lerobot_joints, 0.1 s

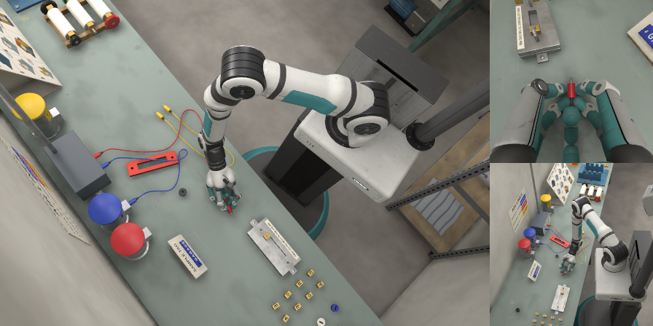R joints 53 68 111 64 49 -36, 379 -143 13, 35 66 -66, 27 -75 -60, 22, tips 0 -25 147, 23 -8 146, 7 8 145, 12 -17 93, -8 -4 144. Torso joints 872. Base. Camera 712 -63 1323, -35 -9 -93, -62 77 16
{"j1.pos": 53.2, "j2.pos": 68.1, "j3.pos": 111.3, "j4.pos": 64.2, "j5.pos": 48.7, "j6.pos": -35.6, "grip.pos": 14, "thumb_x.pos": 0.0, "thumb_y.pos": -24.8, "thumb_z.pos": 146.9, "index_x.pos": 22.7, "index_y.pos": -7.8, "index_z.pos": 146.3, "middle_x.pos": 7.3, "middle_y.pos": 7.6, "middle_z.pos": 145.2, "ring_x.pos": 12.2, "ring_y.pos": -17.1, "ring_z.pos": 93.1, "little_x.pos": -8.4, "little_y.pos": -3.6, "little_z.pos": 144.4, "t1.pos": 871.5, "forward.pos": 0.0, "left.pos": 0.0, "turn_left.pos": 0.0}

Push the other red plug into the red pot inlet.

{"j1.pos": 53.1, "j2.pos": 68.1, "j3.pos": 111.4, "j4.pos": 64.3, "j5.pos": 48.6, "j6.pos": -35.7, "grip.pos": 4, "thumb_x.pos": 0.0, "thumb_y.pos": -24.6, "thumb_z.pos": 147.0, "index_x.pos": 22.8, "index_y.pos": -7.9, "index_z.pos": 146.2, "middle_x.pos": -0.2, "middle_y.pos": 0.0, "middle_z.pos": 138.9, "ring_x.pos": 11.9, "ring_y.pos": -16.7, "ring_z.pos": 93.3, "little_x.pos": 1.9, "little_y.pos": 0.2, "little_z.pos": 137.4, "t1.pos": 871.5, "forward.pos": 0.1, "left.pos": 0.0, "turn_left.pos": 0.0}
